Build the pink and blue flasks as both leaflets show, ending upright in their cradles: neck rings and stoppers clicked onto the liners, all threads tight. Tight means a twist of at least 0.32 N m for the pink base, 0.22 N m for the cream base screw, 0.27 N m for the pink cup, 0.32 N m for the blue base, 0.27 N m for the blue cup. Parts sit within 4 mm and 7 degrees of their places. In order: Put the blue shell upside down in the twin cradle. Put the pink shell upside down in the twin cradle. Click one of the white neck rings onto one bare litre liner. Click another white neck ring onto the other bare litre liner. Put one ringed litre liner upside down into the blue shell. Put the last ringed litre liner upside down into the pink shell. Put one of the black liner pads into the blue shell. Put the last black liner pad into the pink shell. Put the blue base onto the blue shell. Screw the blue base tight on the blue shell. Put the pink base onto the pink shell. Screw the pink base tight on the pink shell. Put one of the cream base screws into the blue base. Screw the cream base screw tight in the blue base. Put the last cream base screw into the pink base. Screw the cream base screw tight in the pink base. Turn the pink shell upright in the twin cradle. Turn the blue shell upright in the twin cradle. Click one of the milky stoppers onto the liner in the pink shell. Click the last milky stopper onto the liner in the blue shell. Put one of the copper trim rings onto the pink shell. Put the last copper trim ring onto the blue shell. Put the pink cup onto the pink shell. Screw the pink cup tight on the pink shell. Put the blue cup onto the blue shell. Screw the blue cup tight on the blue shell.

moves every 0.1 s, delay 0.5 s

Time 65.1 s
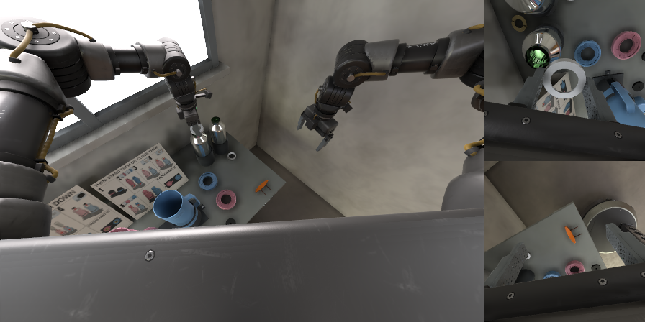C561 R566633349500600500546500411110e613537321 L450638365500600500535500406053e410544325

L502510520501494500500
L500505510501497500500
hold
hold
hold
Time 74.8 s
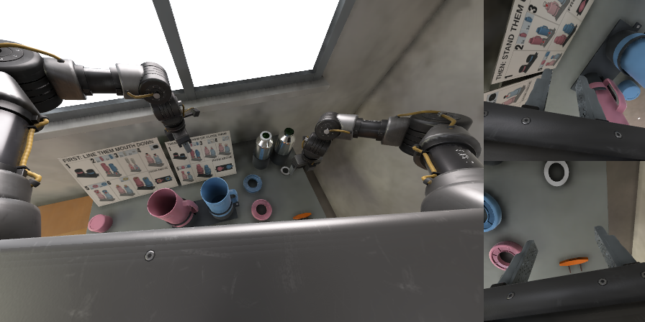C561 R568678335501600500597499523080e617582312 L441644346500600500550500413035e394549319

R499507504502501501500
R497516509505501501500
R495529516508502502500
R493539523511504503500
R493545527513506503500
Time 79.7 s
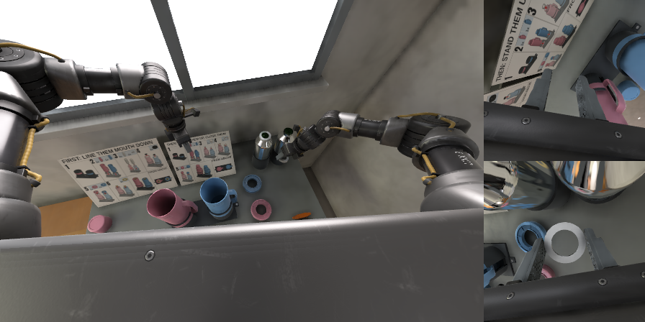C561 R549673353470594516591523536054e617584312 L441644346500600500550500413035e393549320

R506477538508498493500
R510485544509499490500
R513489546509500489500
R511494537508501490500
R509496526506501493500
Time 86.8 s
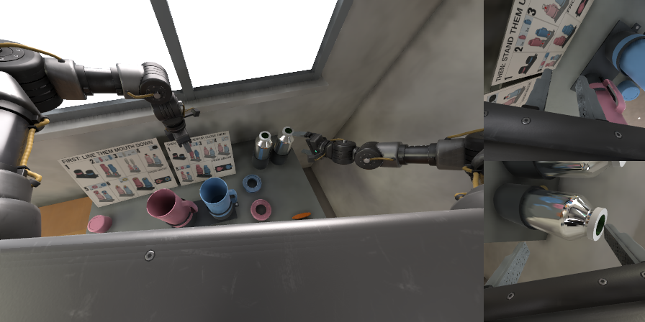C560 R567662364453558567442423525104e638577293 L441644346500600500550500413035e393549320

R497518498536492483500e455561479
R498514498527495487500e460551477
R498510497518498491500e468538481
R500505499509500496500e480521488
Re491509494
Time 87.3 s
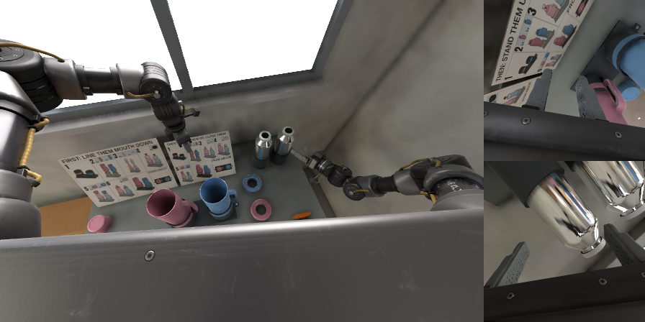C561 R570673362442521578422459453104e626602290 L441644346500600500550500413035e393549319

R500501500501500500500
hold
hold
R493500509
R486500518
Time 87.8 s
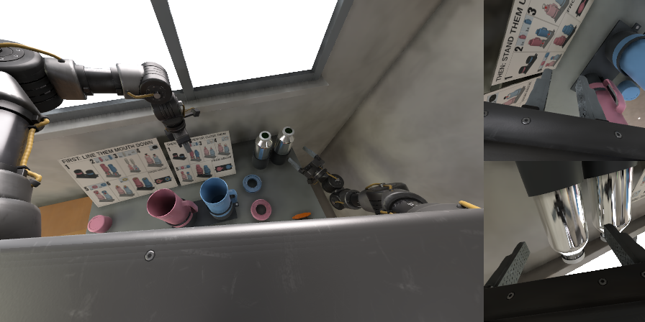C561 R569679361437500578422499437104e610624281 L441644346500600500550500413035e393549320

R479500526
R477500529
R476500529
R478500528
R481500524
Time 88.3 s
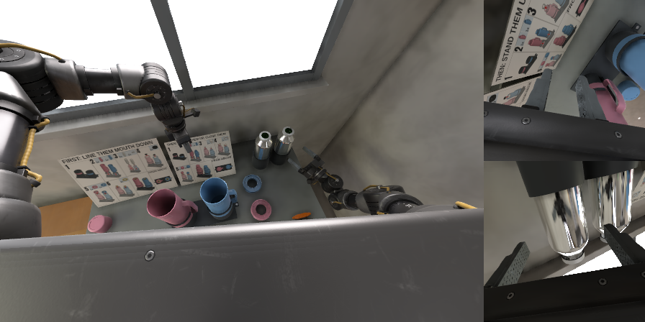C560 R568680362437500578422500437104e607625281 L441645346500600500550500413035e393549320

R484500519
R490500512
hold
hold
R501501499500500500460
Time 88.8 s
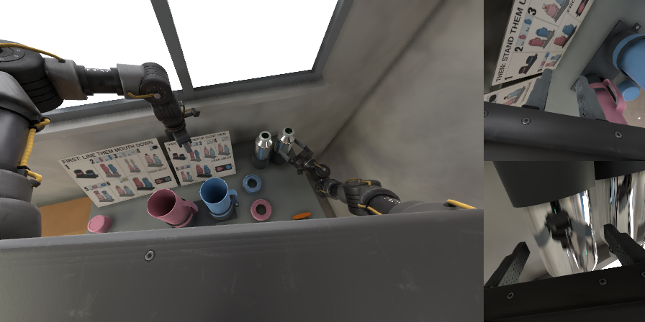C561 R557680376437499577423500437104e593628287 L441645346500600500550500413035e394549319

R501500500500500500460
R500500500500500500460
R499500500500501500460
R499500500500500500460
R500500500500500500490
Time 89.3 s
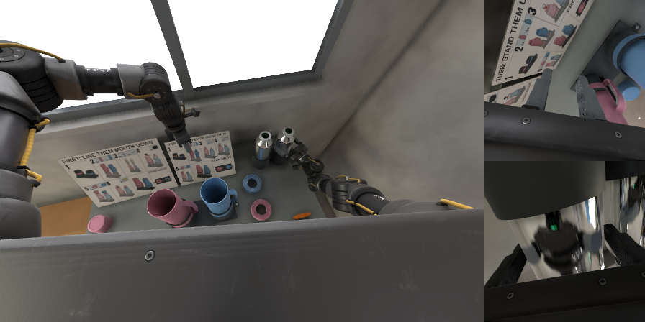C561 R553680381437500578422500437104e585630289 L441645346500600500550500413035e394549320

R500500500499500500490
R500500500500500500490
R500500500500500500500
hold
hold
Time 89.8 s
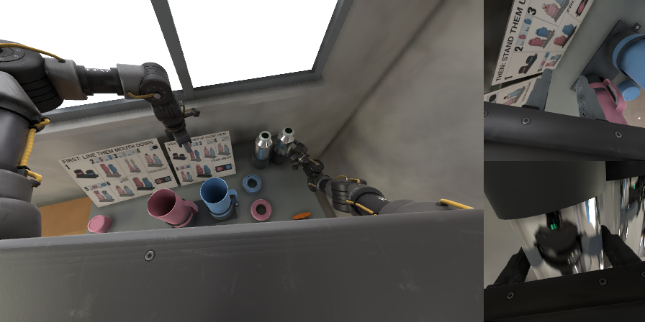C560 R553680382437500578422500437087e585630290 L441645346500600500550500413035e394549320

hold
hold
R499487501e529485510 L499491494500500500495
R499474500e553468518 L499480487
R502461499e561455522 L499466478500501500500e490468493
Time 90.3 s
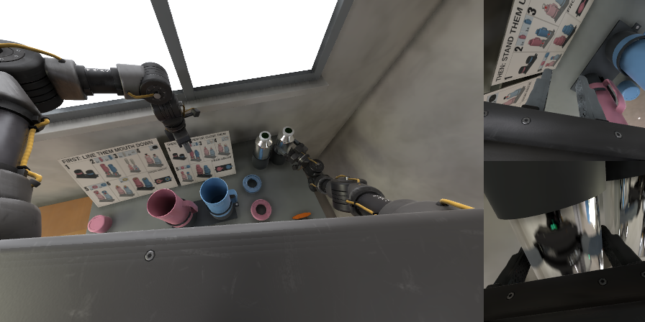C560 R553680382437500578422500437087e585630290 L441645346500600500550500413035e394549320

R501455498e552454519 L498457471500503500500e489459490
R501451498e544454517 L497451467500509500500e488457486
R500449498 L496449465499515500500e490451483
R501448495 L497449466499521500500e490450480
R502447492 L497450467499526500500e490456478
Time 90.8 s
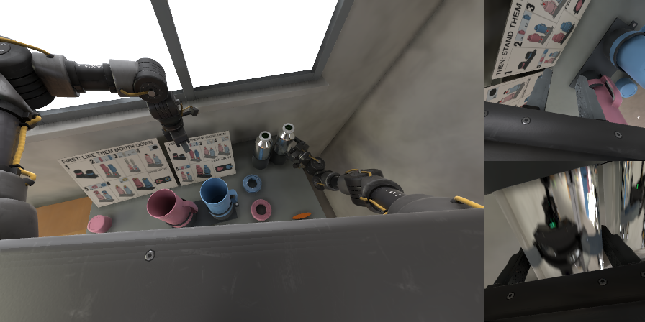C561 R553674381438500578422500438087e596623293 L441639342500600500550500413030e392547318

R504446485 L498450466499528500500e489461476
R504444480 L497450466499528500500e491463474
R504443476 L497449466499529500500e490463471
R502445475499499502500 L497450466500529500500e490465468
R495449472494497507500 L497450467500529500500e490466465
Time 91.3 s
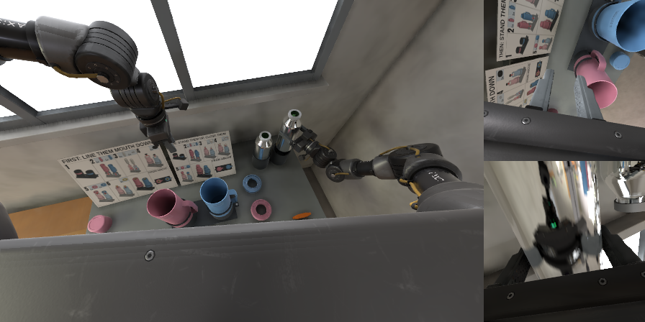C561 R553649380438501578422500438087e618600300 L440614326500600500527500404030e386523311

R485455468488496513500e523479477 L497453468499527500500
R472467465480494520500 L498462474499522500500
R461479463473493525500 L498473482499516500500
R452490464469492529500 L499485491499509500500
R449497466467491530500
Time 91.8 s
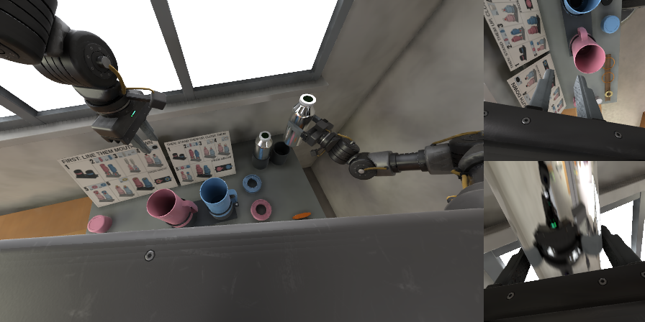C561 R555622369438502578422497438087e636579295 L438588309500600501477501403030e380504297

R448500466466491530500e482515519
R449499465465491530500e478517521
R450499464464492529500e476521520
R451499464464492527500e473524519
R451499464463493525500e470524520
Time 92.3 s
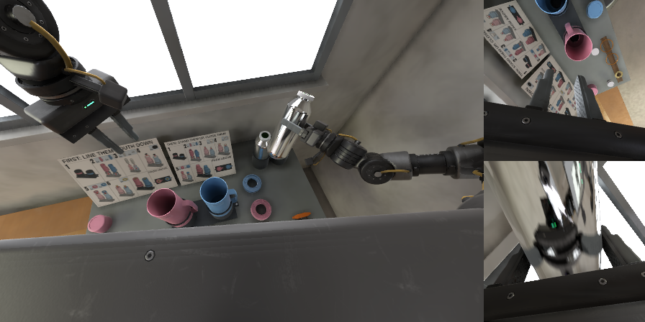C560 R537610351428506569442442444087e641574291 L437573299500600501450501413030e377494284

R451499465461493523500e466522521
R450500464459492521500
R450500465459491519500
R450499464458491518500
R451499463457491518500e454518519 L502500499
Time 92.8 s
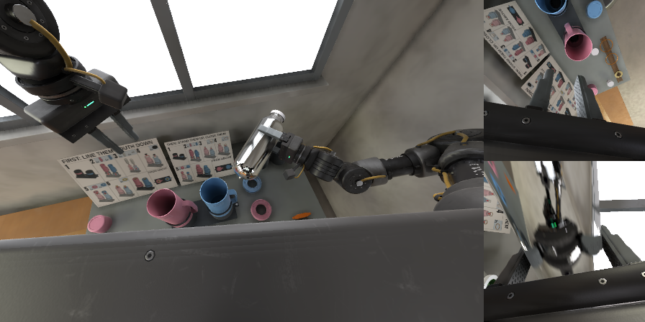C560 R511610333416504554490401492087e629584300 L437573299500600500450500413030e377493283

R452501464457491518500e453518515 L513500499
R455504466457491518500e455519510 L527499500
R467512475460492515500e468516503 L543499500
R481521484465493512500e482512499 L555500500
R493521492474494508500e493506498 L561500500
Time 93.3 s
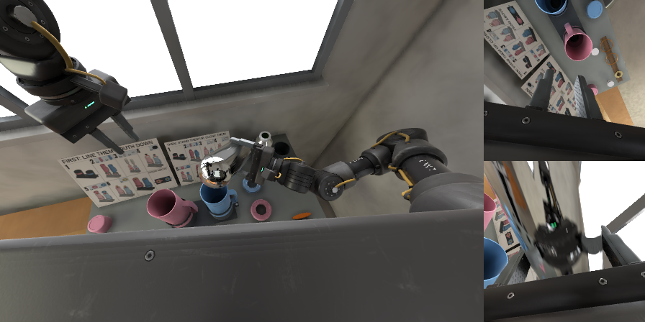C561 R486610315407506537520424562087e610596310 L437574299500600500450500413030e377493283

R499517496483496505500e498503499 L560500499
R500509498492498502500e500501500 L549500499
R499503499 L535500499
L518500499
hold
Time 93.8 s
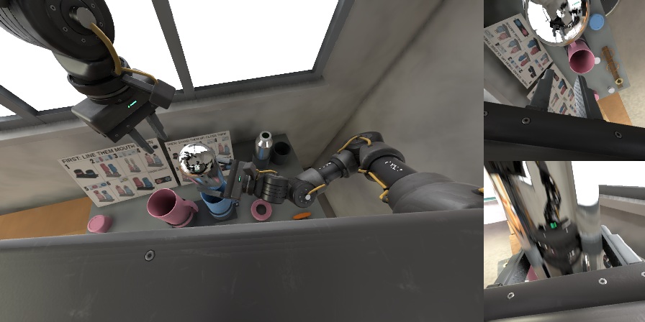C561 R468616301402501522522489597087e592605314 L456574299500600500450500413030e392489292

hold
L500499500
L500500500
L497504501
L494509502
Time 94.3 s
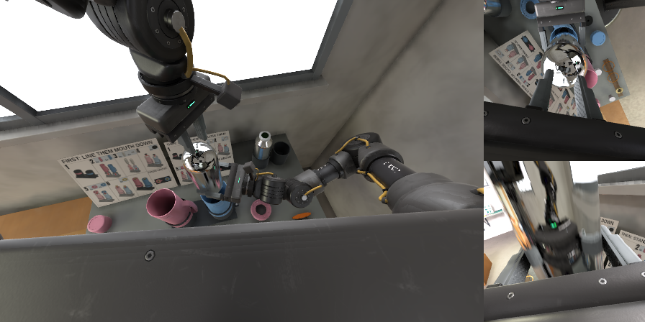C561 R467619301402500519519500598087e590606314 L475573299500600500450500413030e413485299

L493512502
L495512502
L497511501
L500509500
L501506499
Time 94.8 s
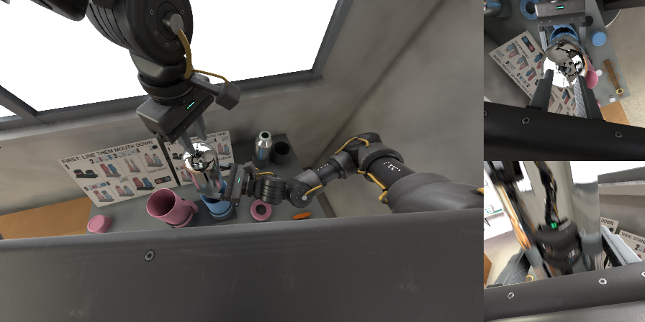C561 R467619301402500519519500598087e590606314 L474574300500600500450500413030e413486299

hold
hold
L499500499500500500470
hold
hold
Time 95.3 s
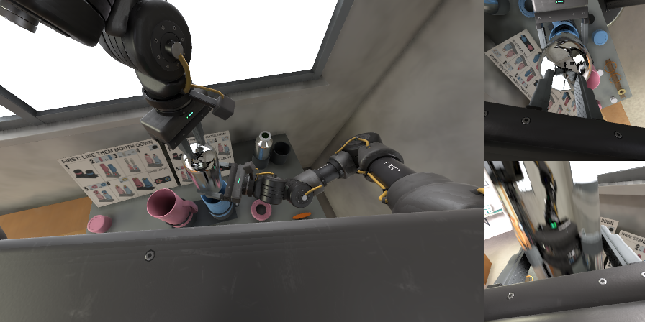C561 R467619301402500519519500598087e591606314 L472580300500600500450500413030e412489302

hold
hold
hold
hold
hold
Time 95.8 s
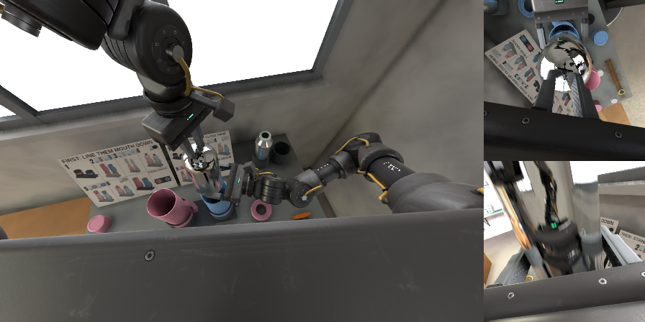C561 R467619301402500519519500598087e591606314 L472580300500600500450500413016e413490303

R500500499500500500523
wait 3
R500500500
hold
R505500499
R513500497
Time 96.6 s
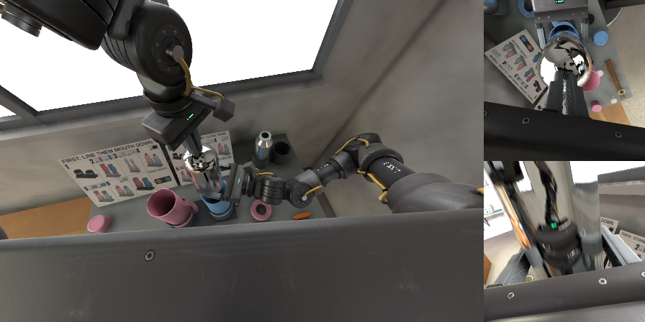C561 R467620301402500519519500598087e590606314 L472580300500600500450500413006e413490303

R524500495
R534500493
R537506493
R534517493
R528527494e529506475
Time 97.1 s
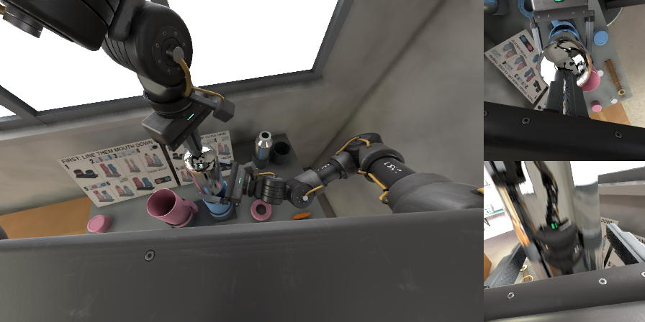C561 R469619301402500519519500598110e591606313 L472581300500600500450500413005e413490303

R522534496
R517533497
R512527497 L500499500
R508518498
hold
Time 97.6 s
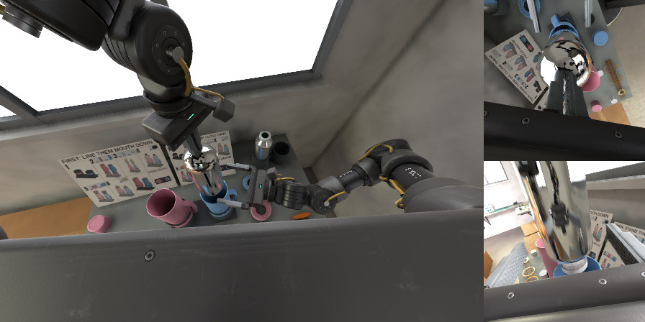C561 R485624297402500519519500598110e606604307 L472581300500600500450500413005e412490303

R501502500
hold
hold
L499499500
L499499501499500499500
